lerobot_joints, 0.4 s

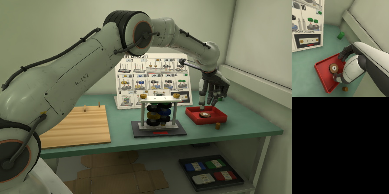R joints 0 53 54 -9 41 -12, 905 26 75, 0 1 -100, 100 2 0, 67, tips 21 22 177, 34 111 178, 9 111 178, -14 58 91, -31 56 82. Torso joints 470. Base. Camera 8 -399 459, 69 63 -36, 69 -72 5
{"j1.pos": 0.0, "j2.pos": 52.9, "j3.pos": 54.5, "j4.pos": -9.2, "j5.pos": 40.9, "j6.pos": -12.3, "grip.pos": 49, "thumb_x.pos": 21.1, "thumb_y.pos": 22.1, "thumb_z.pos": 176.8, "index_x.pos": 33.8, "index_y.pos": 110.7, "index_z.pos": 177.7, "middle_x.pos": 9.3, "middle_y.pos": 111.1, "middle_z.pos": 178.0, "ring_x.pos": -13.9, "ring_y.pos": 57.6, "ring_z.pos": 90.8, "little_x.pos": -30.6, "little_y.pos": 55.8, "little_z.pos": 81.6, "t1.pos": 470.5, "forward.pos": 0.0, "left.pos": 0.0, "turn_left.pos": 0.0}

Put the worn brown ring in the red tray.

{"j1.pos": 0.1, "j2.pos": 42.2, "j3.pos": 62.0, "j4.pos": -10.2, "j5.pos": 44.9, "j6.pos": -13.5, "grip.pos": 50, "thumb_x.pos": 21.2, "thumb_y.pos": 22.0, "thumb_z.pos": 176.8, "index_x.pos": 33.8, "index_y.pos": 110.9, "index_z.pos": 177.7, "middle_x.pos": 9.2, "middle_y.pos": 111.1, "middle_z.pos": 177.9, "ring_x.pos": -13.9, "ring_y.pos": 57.5, "ring_z.pos": 93.8, "little_x.pos": -29.9, "little_y.pos": 55.6, "little_z.pos": 84.2, "t1.pos": 470.5, "forward.pos": 0.0, "left.pos": 0.0, "turn_left.pos": 0.0}
